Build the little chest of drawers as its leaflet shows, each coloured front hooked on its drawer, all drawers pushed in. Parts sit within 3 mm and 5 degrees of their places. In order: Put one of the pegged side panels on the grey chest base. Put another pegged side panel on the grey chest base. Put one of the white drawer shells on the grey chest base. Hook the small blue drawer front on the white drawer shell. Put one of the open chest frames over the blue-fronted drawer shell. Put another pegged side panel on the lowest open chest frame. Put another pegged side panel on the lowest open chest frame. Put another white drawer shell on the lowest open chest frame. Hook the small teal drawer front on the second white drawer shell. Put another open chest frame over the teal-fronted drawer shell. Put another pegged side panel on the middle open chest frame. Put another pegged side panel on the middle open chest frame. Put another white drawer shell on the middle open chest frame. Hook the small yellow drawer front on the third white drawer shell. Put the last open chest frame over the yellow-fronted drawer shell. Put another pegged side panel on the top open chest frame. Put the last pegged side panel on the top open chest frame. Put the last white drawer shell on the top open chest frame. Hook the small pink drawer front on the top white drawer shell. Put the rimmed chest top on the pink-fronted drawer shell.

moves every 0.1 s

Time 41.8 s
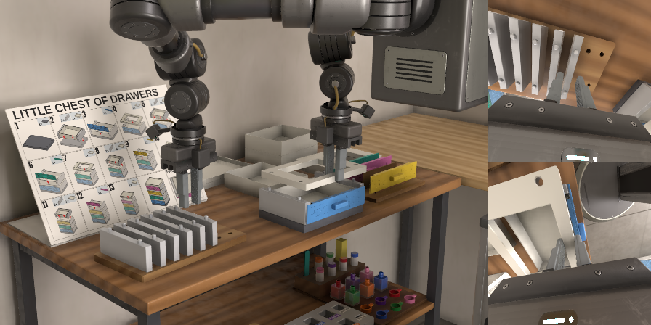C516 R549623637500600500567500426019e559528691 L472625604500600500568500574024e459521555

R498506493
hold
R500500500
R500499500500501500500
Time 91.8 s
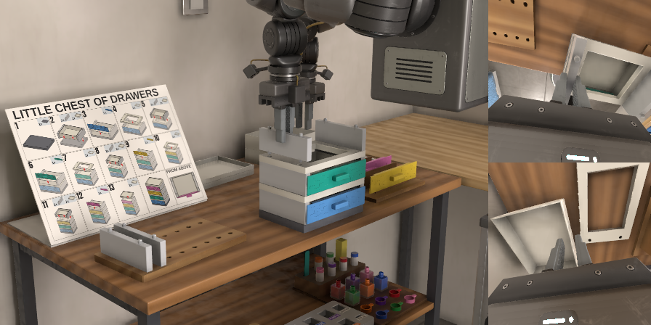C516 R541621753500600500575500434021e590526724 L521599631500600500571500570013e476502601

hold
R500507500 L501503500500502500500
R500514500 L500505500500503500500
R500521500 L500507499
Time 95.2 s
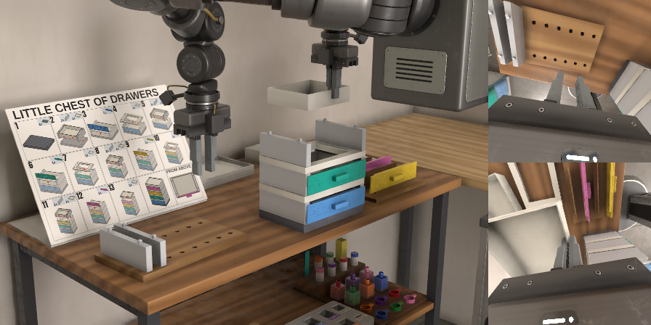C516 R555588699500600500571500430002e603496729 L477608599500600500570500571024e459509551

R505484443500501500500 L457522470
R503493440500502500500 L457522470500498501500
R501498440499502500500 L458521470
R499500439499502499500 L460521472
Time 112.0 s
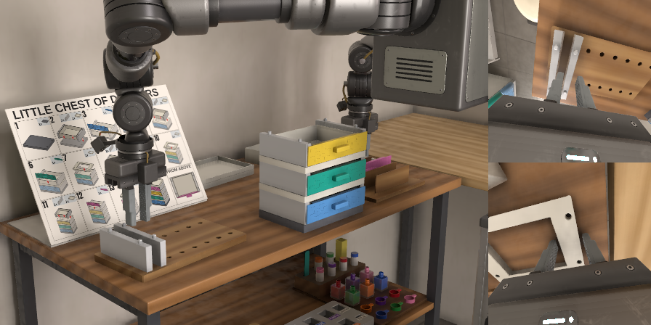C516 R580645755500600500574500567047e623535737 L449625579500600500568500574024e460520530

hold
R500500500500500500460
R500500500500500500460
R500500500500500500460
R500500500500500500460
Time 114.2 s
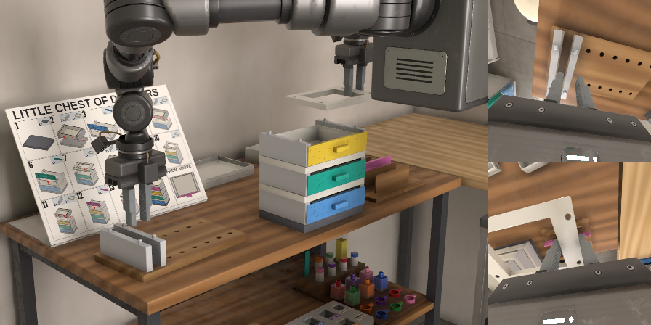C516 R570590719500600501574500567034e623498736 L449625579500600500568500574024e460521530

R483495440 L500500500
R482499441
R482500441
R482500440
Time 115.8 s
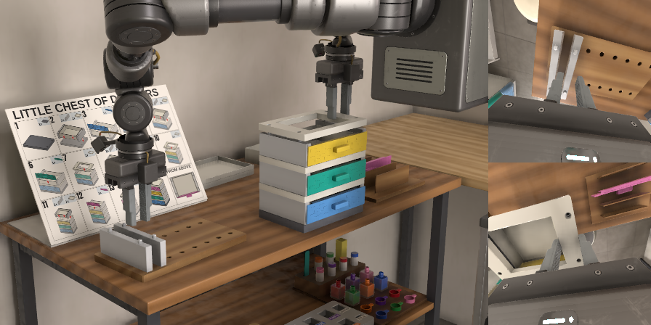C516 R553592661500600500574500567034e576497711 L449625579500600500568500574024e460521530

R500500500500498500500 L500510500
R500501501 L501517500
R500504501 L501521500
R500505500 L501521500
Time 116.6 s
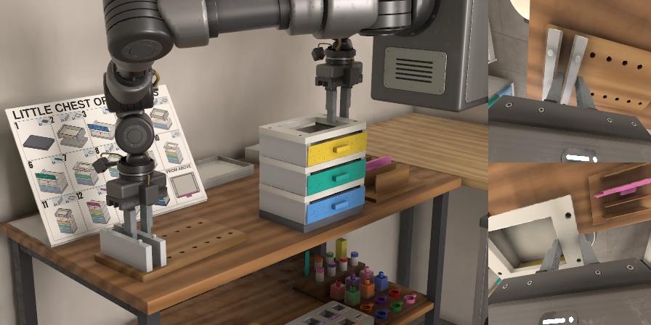C516 R553594661499600499573501568034e576500711 L449635579500600500568500574024e460527533

L500500500
hold
hold
hold
R501501500501499499513 L500500500500500500476
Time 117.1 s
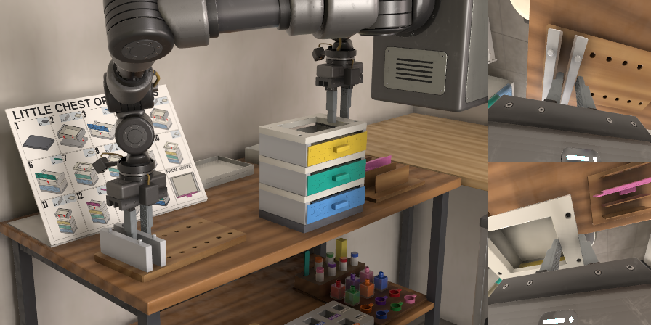C516 R553595661499600499573501568034e576500711 L449635579500600500568500574024e460527533

hold
hold
hold
hold
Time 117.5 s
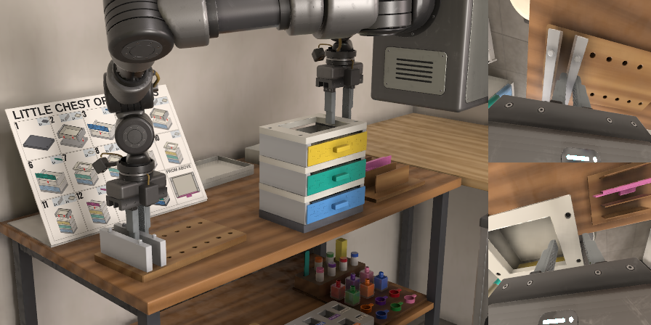C516 R553595661500600500572500569047e576500711 L449635579500600500568500574013e460527533

R500500501
R500498501500501500500 L501498500
R500488503500502500500 L502488501
R499478508500504500474 L505477504
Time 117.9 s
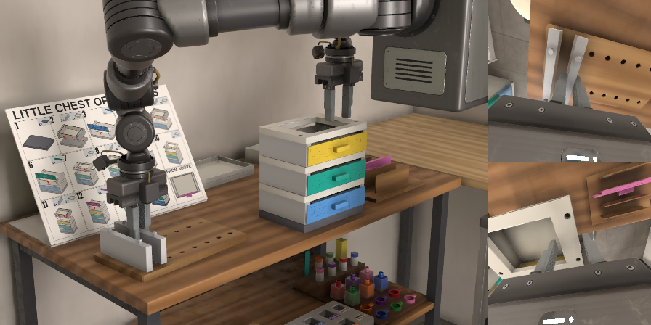C516 R553592662500600500574500568047e577499711 L450633579500600500568500574013e460526532

R498478521500509500500 L515468512
R497487535500516500500 L526466519
R496495544500520500500e528495521 L534466526500501499500
R495500547500521500500 L537468530
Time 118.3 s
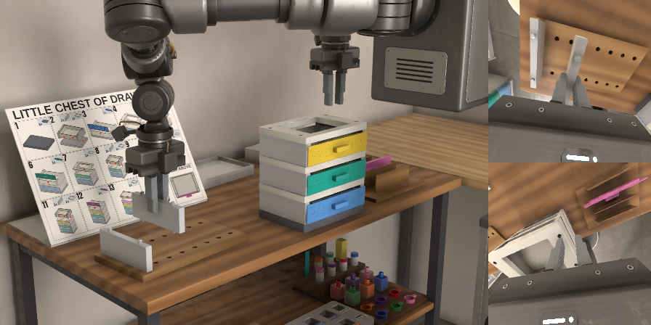C516 R551587675500600500586500551021e585494717 L460620587500600500568500573013e460520534

R494504546500521500500 L539469531
R494509545500521500500 L539470530e498482532
R494516545501521500500 L539469530500501500500
R495523545501520500500 L539470530
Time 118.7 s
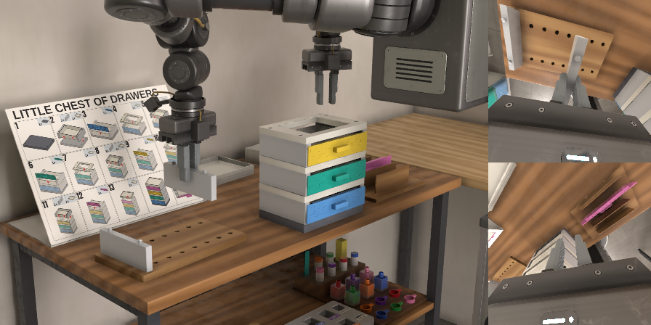C516 R549592692501600500597499525021e594497724 L474608599500600501569500573013e459513545

R495527546501521500500 L540469531
R495528546500521501500 L540469530
R494528545500521501500 L540469530e510469546
R495527545501521501500 L539470530e515462548
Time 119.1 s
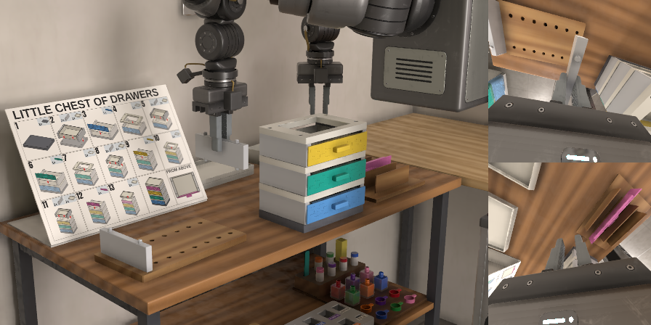C516 R546603710500600499600500497021e598507728 L490596611500600501569500573013e460505561

R495527545501521500500 L539470530499501500500
R495527545500521500500 L539470530
R494528545500521500500 L540470530500501499500
R494528545501521501500 L540471531
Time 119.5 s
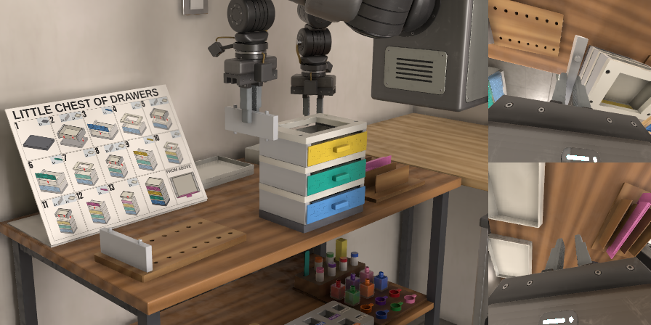C516 R544613728501600499595499468021e599515730 L505584623500600500570500572013e467492579

R493527544501520501500 L541477532
R494527544501520500500 L543485533500501500500e529485546
R494527543500520500500 L545493535e532490548
R494527540501519500500 L546498536e534495548
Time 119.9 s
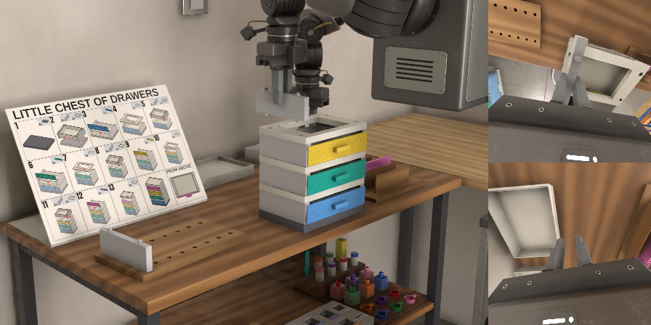C516 R542624745501600499583499444021e594525727 L522579636500600500570500571013e478486597

R495523531501515501500 L546500535
R496519521501510501500 L546500535
R497511510 L546500535500501500500
R498505503500502500500 L546500534
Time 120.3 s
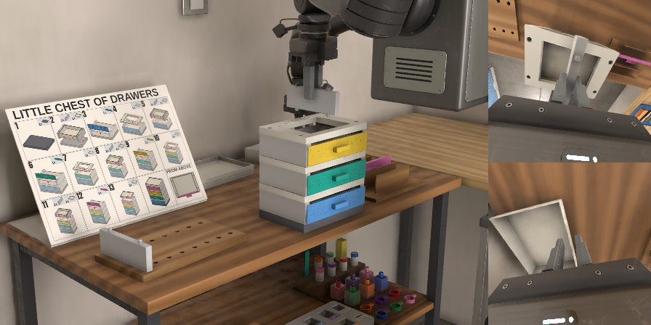C516 R541631753500600500575500434021e588534722 L539579651500600499571501571013e493486614

R499500501 L543502532501501500500
L538504529
L529508523
L520510515
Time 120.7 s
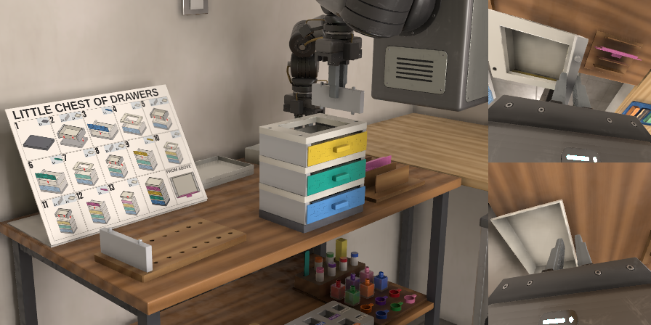C516 R541631753500600500575500434021e587534721 L553581661499600500571501570013e507489626

L510508507
hold
L500500500
hold
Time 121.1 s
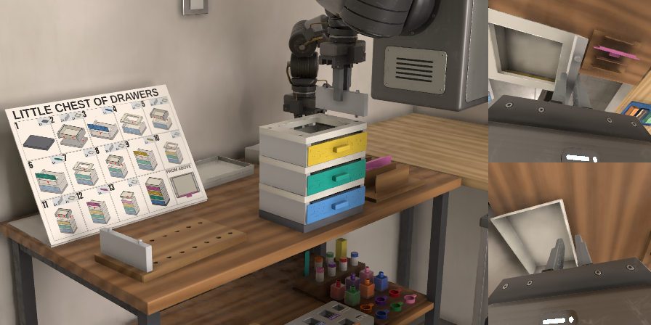C516 R541631753500600500575500434021e587534721 L555583662500600500571500570013e509491628

hold
L500502500500502500500e501498500
L500505499e501500500
L499506499500502500500
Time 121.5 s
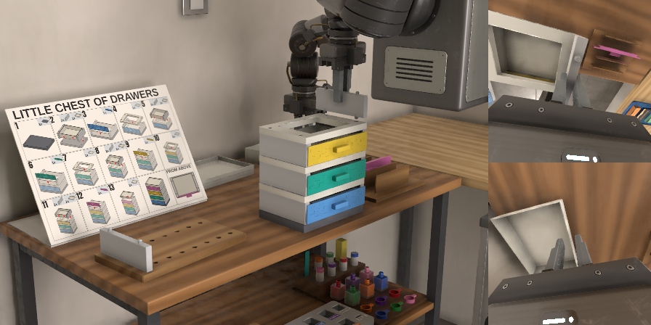C516 R541631753500600500575500434021e587534721 L555584662500600500572500569013e510490628

L500506499
L500505500
L500505500
L500504500
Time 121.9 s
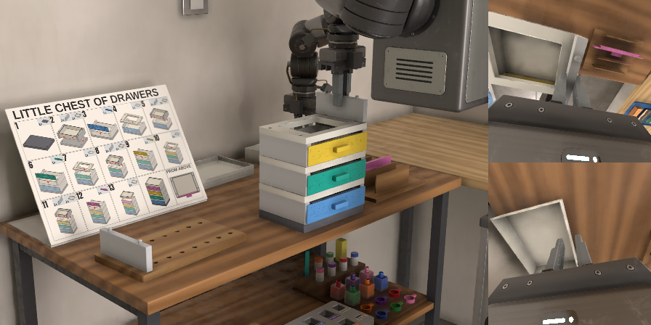C516 R541631753500600500575500434021e587534721 L555586662500600500573500569013e510492629

hold
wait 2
L500500500500500500511
hold
hold
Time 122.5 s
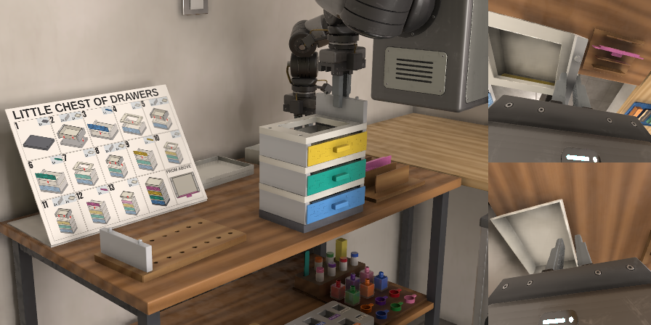C516 R541631753500600500575500434021e587534721 L555586662500600500573500569018e510493629

L500500499
hold
hold
L500493500
L500481500
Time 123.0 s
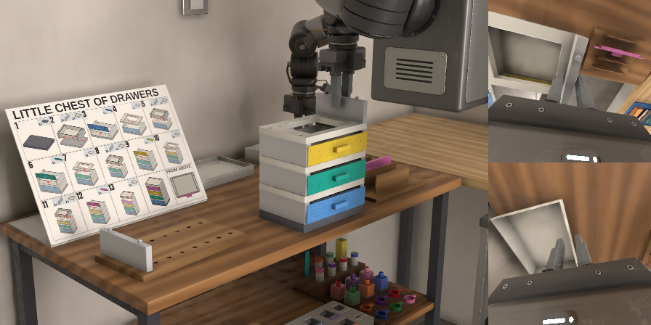C516 R541631753500600500575500434021e587534721 L555586662500600500573500569024e509492629

L494471495
L484467487
L471476477
L460492469500499500500
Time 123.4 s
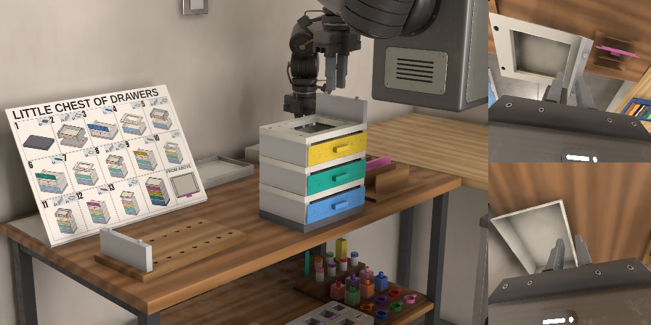C516 R541631753500600500575500434021e587534721 L549575658500600500573500569024e504484622

L454507464
L453515463499499500500e456506466
L454517464499499500500e459508465
L455517464e460510462
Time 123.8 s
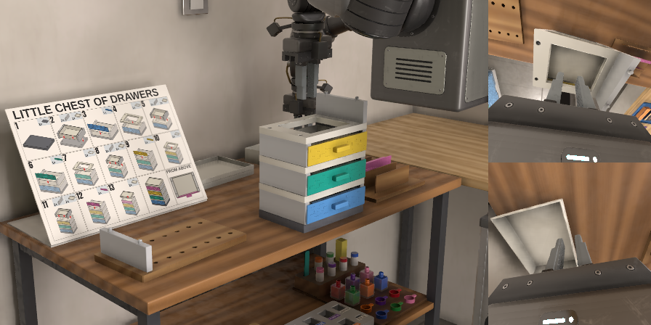C516 R540631753500600500575500434021e587534721 L531579644500600500572500570024e487486609

L455517463500499500500e462513459
L454517463e464514456
L454518464500499500500e468515455
L455520464
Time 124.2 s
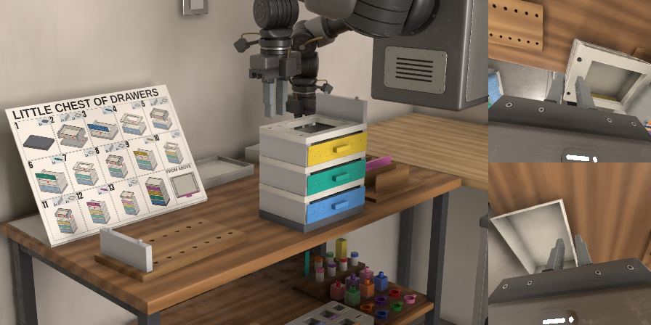C516 R541631753500600500575500434021e587534721 L514586630500600500571499570024e473492591

L455521465
L456522465499499500500
L456522465
L457523465500499501500e483517449
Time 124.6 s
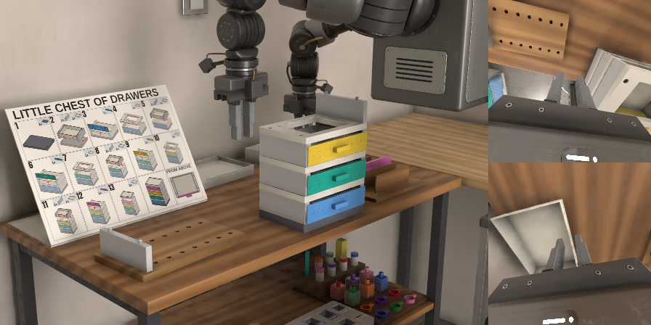C516 R541631753500600500575500434021e587534721 L496594616501600500570500571024e463500572

L456523465500499501500e487516449
L456523465e490517449
L456523465500499500500e494518452
L456523465
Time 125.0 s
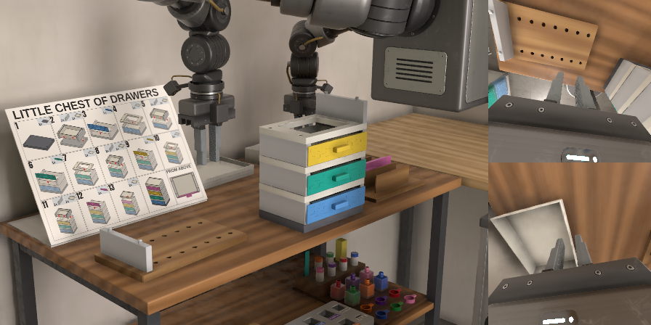C516 R541631753500600500575500434021e587534721 L480604602501600500570500572024e459507552

L456523466
L457523466500499501500
L456523466
L457523465
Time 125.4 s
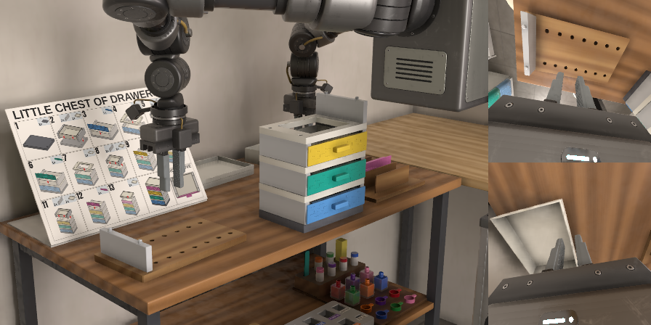C516 R541631753500600500575500434021e587534721 L463613588500600500569500573024e460513536

L457522466500499500500e504517470
L460521468
L467520474
L476518481
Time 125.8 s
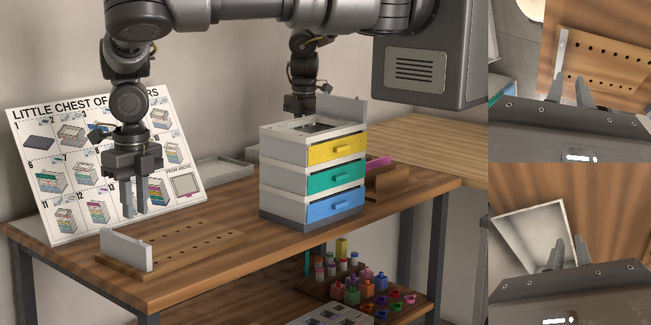C516 R540630753500600500575500434021e587534721 L447621575501600500568499573024e461519526

L486513489
L494506496500499501500
hold
L500500500
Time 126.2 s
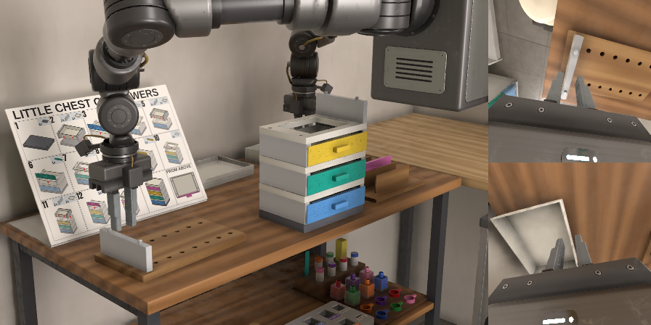C516 R541631753500600500575500434021e587534721 L443625573500600500568500574024e461521525

hold
L500501500
L501506501
L501513501
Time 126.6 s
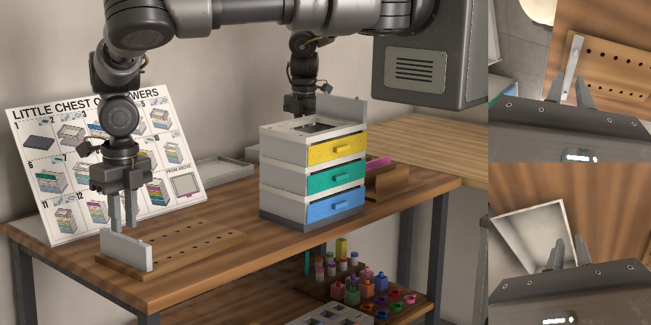C516 R541631753500600500575500434021e587534721 L443626573500600500568500574024e461521526

L501520500
L500522499
L500519500
L500513500
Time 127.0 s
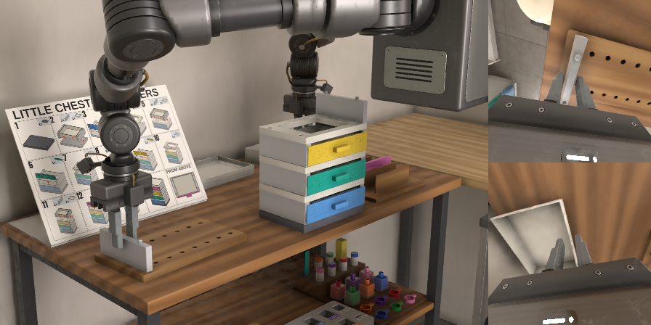C516 R540631753500600500575500434021e587534721 L443634573500600500567500574024e461526528

L500507501
hold
L500500500
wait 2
L500500500500500500476
hold
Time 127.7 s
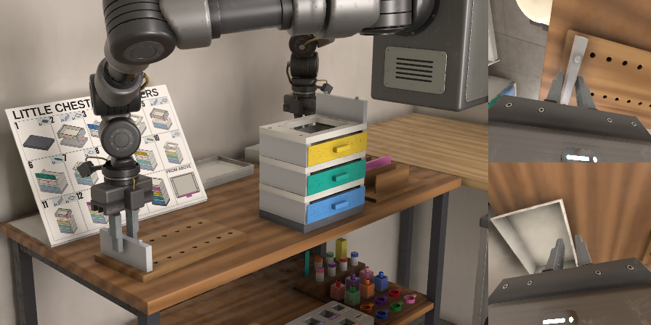C516 R541631753500600500575500434021e587534721 L443635573500600500568500574024e461527529

hold
hold
hold
hold
L502493500
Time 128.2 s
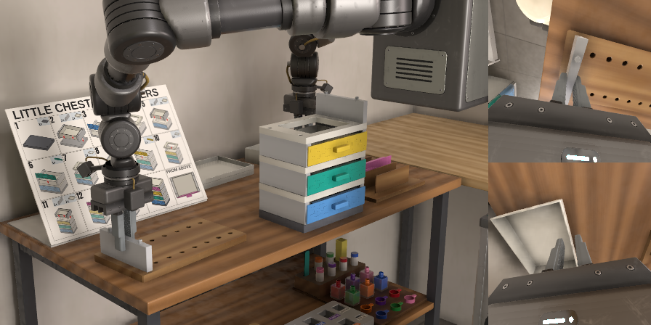C516 R541631753500600500575500434021e587534721 L443635573500600500568500574013e461527529

L504481502
L511471508
L523467518500501500500
L535467526e497483509
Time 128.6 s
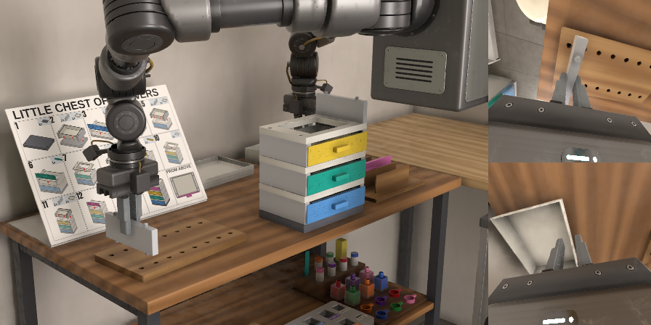C516 R541630753500600500575500434021e587534721 L448626576500600500568500574013e461522527

L541469530e497482517
L543470531
L543471531500501499500
L544471532
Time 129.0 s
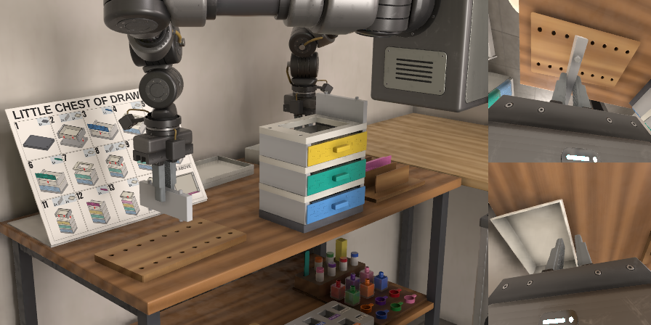C516 R541631753500600500575500434021e587534721 L463614588500600500568500573013e460516534

L544471532
L543471531499501500500
L543471532e501478545
L543471532500501500500e504477547
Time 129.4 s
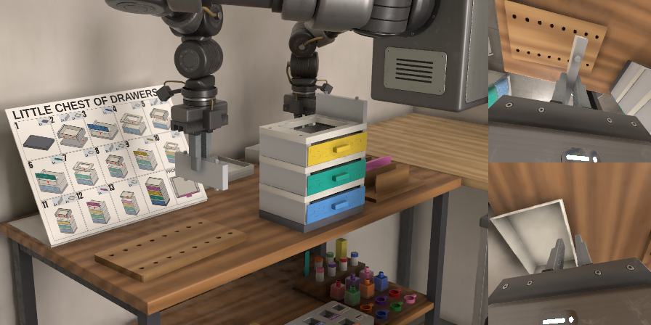C516 R541631753500600500575500434021e587534721 L480603600499600500569501572013e459509550

L544471532500501499500e508473549
L544471531500501499500e513465550
L543471531e518465551
L543470531500501500500e521467549
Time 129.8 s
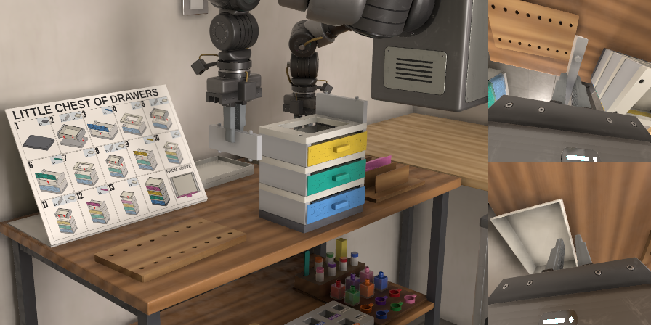C516 R541631753500600500575500434021e587534721 L497592613500600500570500571013e463497569

L544471532
L542475530
L541481529500501499500
L535490526
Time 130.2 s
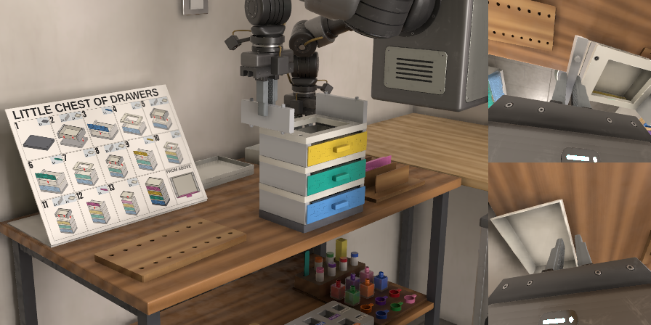C516 R541631753500600500575500434021e587534721 L513582625500600500571500571013e472488587

L528501521
L517506513
L508505505
hold
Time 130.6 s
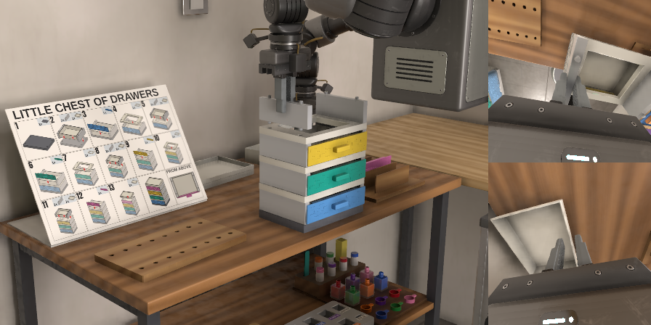C516 R541631753500600500575500434021e587534721 L521583631500600500571500570013e477489597

hold
hold
R500507500 L500503500500501500500
R500515501 L500506500500502500500
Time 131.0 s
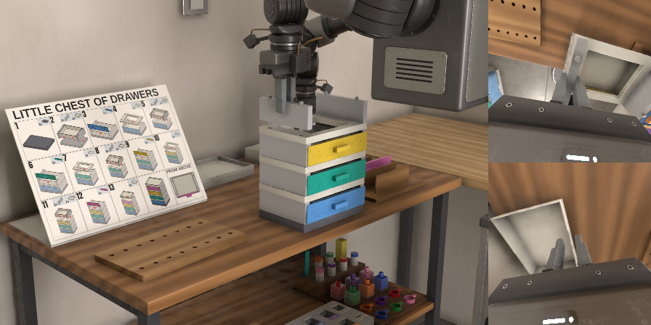C516 R541631753500600500575500434021e587535721 L521583631500600500571500570013e477489597

R500521500 L499507500500502500500
R499521501 L499506500
R500518499 L500505500
R500514500 L501504500
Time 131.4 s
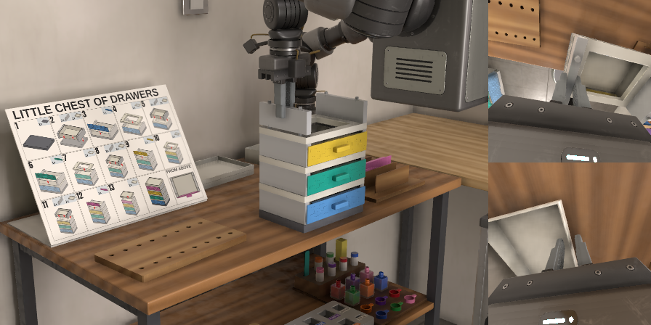C516 R540639753500600500575500434021e584542717 L521586631500600500573500569013e477491597

L500503500
R500503500 L500502500
hold
hold
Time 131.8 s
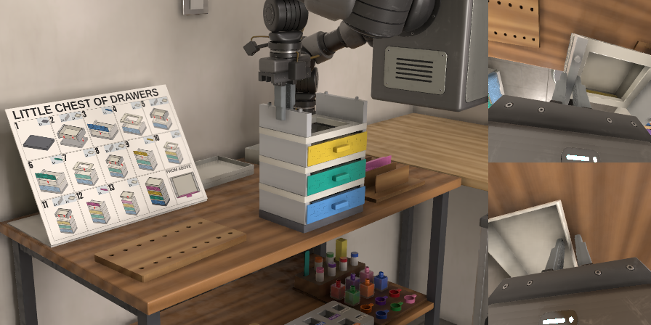C516 R540641753500600500575500434021e583544716 L521586631500600500573500569013e477492598

hold
R500499500500500500479 L500501499500500500511
hold
hold
R500500500 L500500500
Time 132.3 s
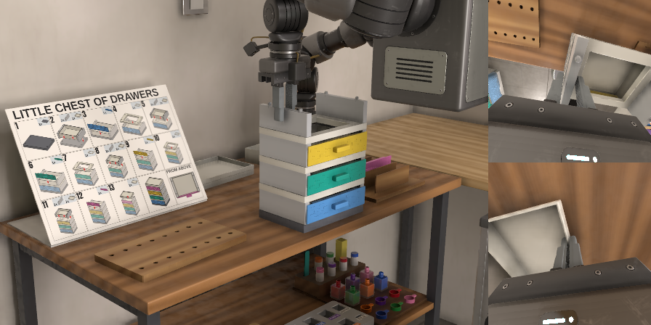C516 R540641753500600500575500434002e583543716 L521587631500600500573500569024e476492598

hold
hold
R501494498 L500494500
R501482496 L500484500e503484495
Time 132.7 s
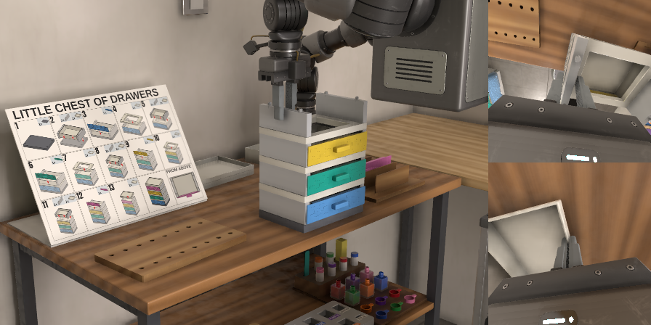C516 R541640753500600500575500434002e583543716 L521585631500600500573500569024e476492597

R502469488 L497473496e502475487
R502460475e527460527 L492466490
R503456464500501500500e529460524 L483474481
R504455458e525464518 L473493472
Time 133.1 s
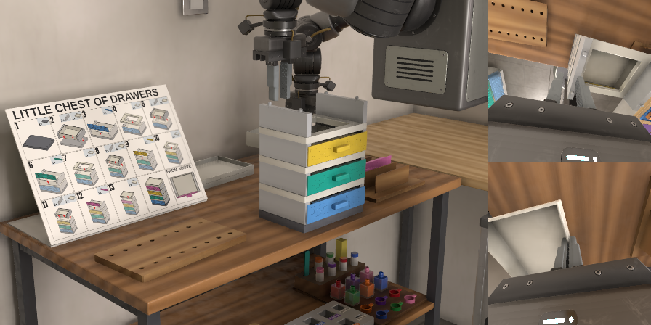C516 R542625743500600500574500433002e593529726 L517575626500600500573500569024e476482589

R503456456e520468512 L467514468
R503457457499501500500 L468529470
R503457457e509467504 L471537474
R504457457499502500500e505464501 L474540475
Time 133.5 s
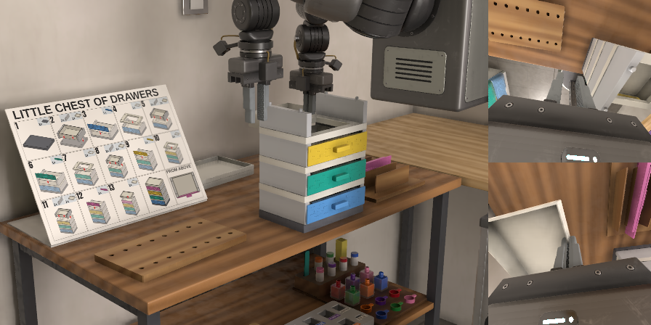C516 R543608726499600500574501432002e599517730 L505586615501600500573500569024e467490576

R505457456e498458495 L476537476
R505457456e497459493 L478534478
R504457456499501499500e494458489 L482529481
R504457456499502499500e495459488 L486522486
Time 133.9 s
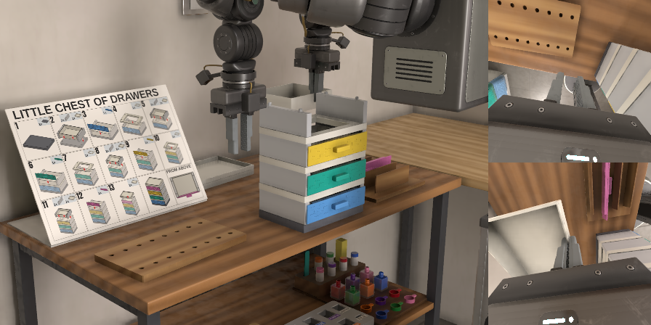C516 R545591709499600500572501431002e599501728 L497599606501600500573500569024e461502566

R504457456e494462486 L491514491
R505457456e494458482 L496507496
R505459455500501499500e492460480
R505462453500502499500e491465480
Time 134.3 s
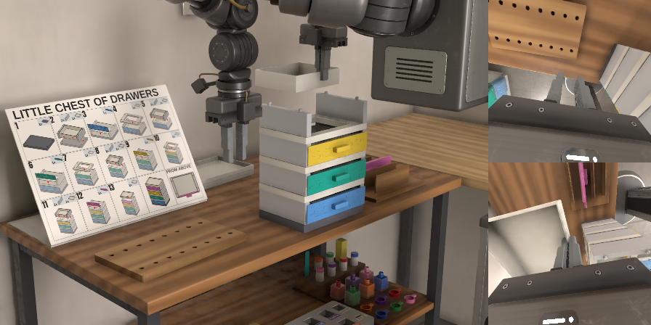C516 R547575692500600501571501430002e597485722 L495602605500600500573500569024e460506563

R504472448e487475480
R504484443499502500500
R505494440
R506498439499502500500
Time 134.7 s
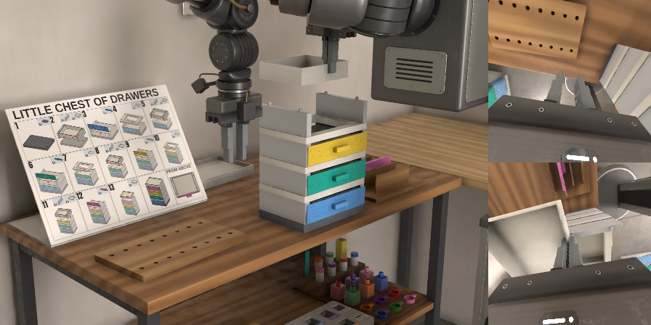C516 R549569670499600501570501428002e590478713 L495602605500600500573500569024e460506563

R506500438
R505500438499502499500
R505501440
R505503445500502500500e469495460
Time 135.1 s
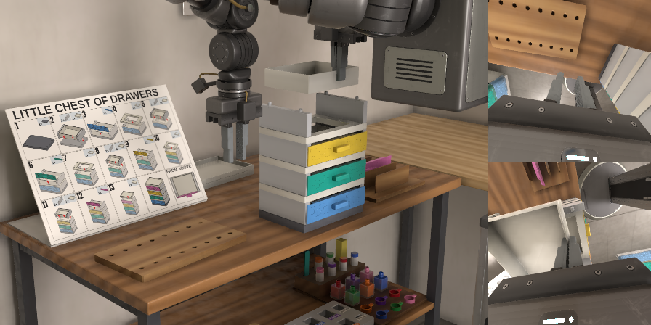C516 R551569647500600500568500427002e577476700 L495602605500600500573500569024e460506563

R504508457
R503514472
R502514485
R501509495
